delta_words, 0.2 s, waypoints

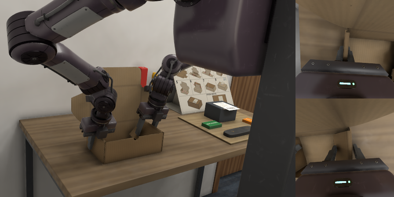R 31 437 1066, -24 96 15, 83 12 55, 53. L -151 460 956, -21 92 33, 84 0 55, 9. Base. Camera 487, 3 27 96, 100 -10 0

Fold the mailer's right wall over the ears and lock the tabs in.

R down 17 away 6 tipaway 4 tipright 6 close 20 L right 0 tipaway 0 close 9 B500500500
